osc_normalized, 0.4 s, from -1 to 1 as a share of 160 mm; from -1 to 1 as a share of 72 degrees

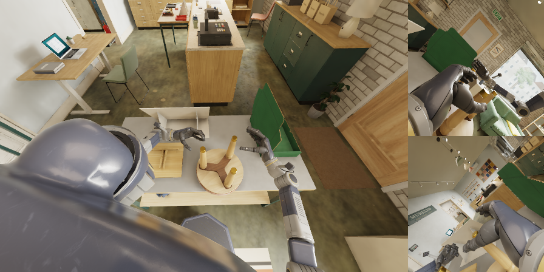R 523 65 303, -12 99 3, 97 11 20, 93, tips 15 -7 125, 21 100 126, 4 101 125, -13 101 122, -28 101 104. L 401 267 264, -32 -95 3, -93 31 -20, 69, tips 15 -5 124, 21 -88 126, 4 -89 125, -13 -90 122, -27 -88 110. Base. Head 32 54. Camera 119 40 829, 49 31 -82, 53 -85 -1

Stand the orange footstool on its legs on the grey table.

[-0.001, -0.001, -0.127, 0.000, 0.000, 0.000, -0.92, 0.000, 0.000, 0.000, 0.000, 0.000, 0.000, 0.000, 0.000, 0.000, 0.000, 0.000, 0.000, 0.000, 0.000, 0.000, 0.001, 0.003, -0.124, 0.000, 0.000, 0.000, -0.44, 0.000, 0.000, 0.000, 0.000, 0.000, 0.000, 0.000, 0.000, 0.000, 0.000, 0.000, 0.000, 0.000, 0.000, 0.000, 0.000, 0.000, 0.000, 0.000, 0.000]
